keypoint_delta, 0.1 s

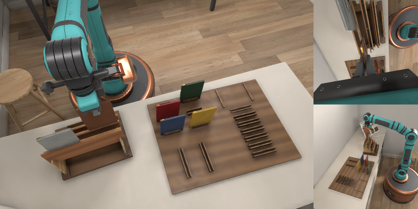R -188 601 334, 1 100 0, -33 0 94, 6. Base. Camera 930, -1 86 50, 100 1 0

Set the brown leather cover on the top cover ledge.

R487512470497500505501500494 B500500500
